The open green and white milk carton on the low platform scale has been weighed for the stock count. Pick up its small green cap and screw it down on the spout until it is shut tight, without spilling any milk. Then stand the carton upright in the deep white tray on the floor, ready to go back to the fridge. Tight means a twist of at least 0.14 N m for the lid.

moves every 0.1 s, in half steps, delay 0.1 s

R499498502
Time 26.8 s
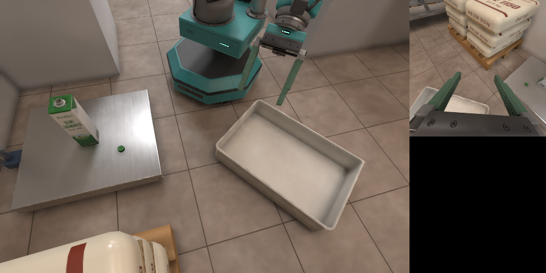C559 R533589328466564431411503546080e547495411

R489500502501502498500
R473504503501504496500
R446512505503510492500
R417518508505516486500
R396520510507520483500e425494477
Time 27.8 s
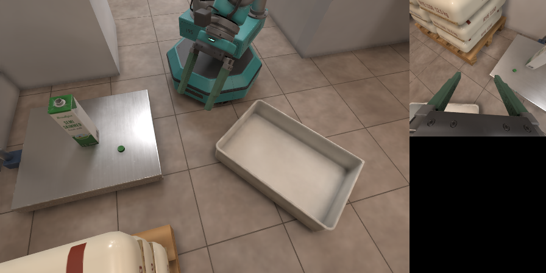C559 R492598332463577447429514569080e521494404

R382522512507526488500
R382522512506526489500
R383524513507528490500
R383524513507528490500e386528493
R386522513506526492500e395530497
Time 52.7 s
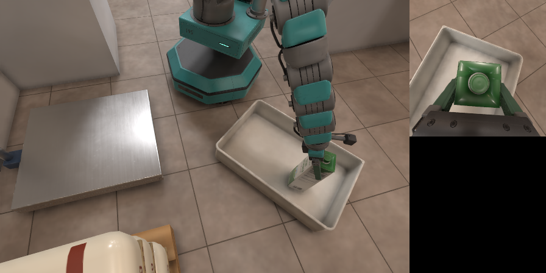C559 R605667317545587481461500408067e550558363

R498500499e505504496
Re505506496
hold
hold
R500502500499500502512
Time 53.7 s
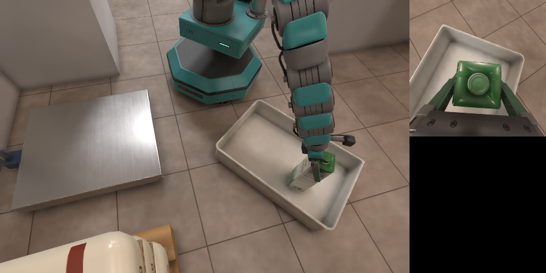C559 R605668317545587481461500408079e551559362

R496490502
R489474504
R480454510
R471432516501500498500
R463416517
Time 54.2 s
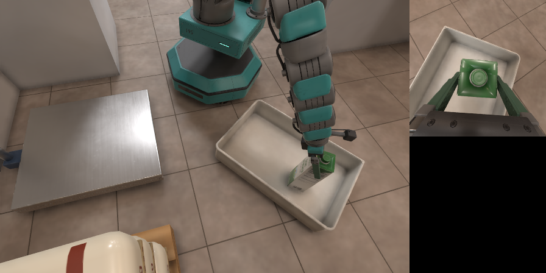C559 R602661318545587480461499408079e547553361

R458406516
R464404516
R472404511
R480420510
R489444504
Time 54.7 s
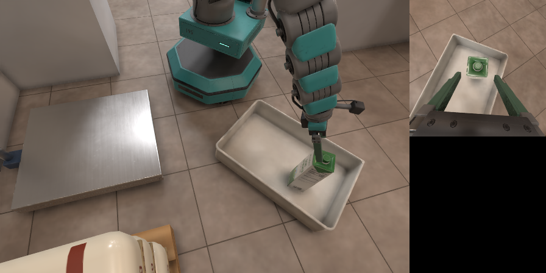C559 R592637323545587480460499408079e534530365

R495468504
hold
hold
hold
hold
hold
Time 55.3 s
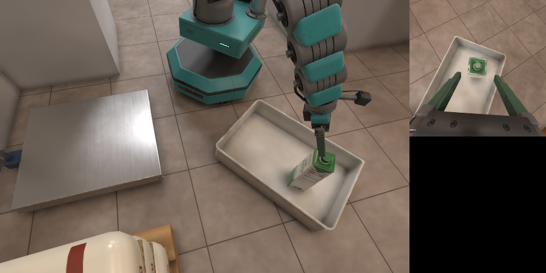C559 R591631323545587481461500408079e532524367

R500496500
hold
hold
hold
hold
hold
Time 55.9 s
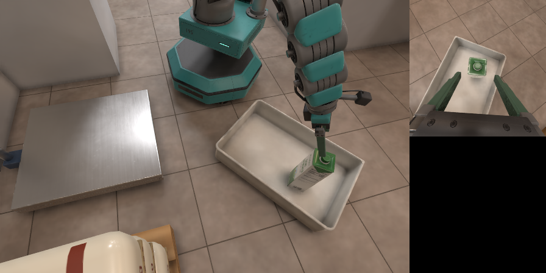C559 R591631323545587481461500408079e532524367

hold
hold
hold
hold
hold
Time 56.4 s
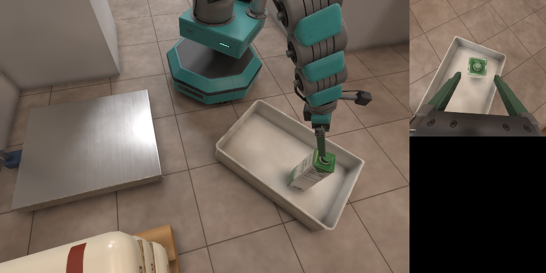C559 R591631323545587481461500408079e532524367

done
